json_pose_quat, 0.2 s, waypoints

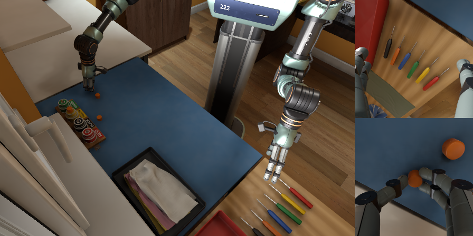R 347 -602 19, 4 -12 -99, 95 32 0, 13, tips 0 -16 145, 12 16 147, -12 14 147. L 534 235 165, 40 0 -92, -92 0 -40, 126, tips 0 75 145, 12 -74 147, -12 -74 147. Base. Camera 1006 56 837, -61 -19 -77, -36 93 5
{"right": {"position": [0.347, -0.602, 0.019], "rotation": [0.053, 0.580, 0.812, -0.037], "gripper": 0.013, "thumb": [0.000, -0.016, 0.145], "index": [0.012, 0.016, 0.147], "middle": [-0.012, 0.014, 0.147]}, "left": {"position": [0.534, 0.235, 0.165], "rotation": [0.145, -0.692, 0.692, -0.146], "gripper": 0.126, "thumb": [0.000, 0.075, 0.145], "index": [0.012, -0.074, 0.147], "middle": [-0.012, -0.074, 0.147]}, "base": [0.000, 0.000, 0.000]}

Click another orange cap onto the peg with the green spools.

{"right": {"rotation": [0.054, 0.577, 0.814, -0.039], "gripper": 0.001, "thumb": [0.000, -0.002, 0.140], "index": [0.012, 0.007, 0.143], "middle": [-0.012, 0.004, 0.143]}, "left": {"position": [0.534, 0.236, 0.165], "rotation": [0.145, -0.688, 0.696, -0.145], "thumb": [0.000, 0.074, 0.145], "index": [0.012, -0.073, 0.146]}}
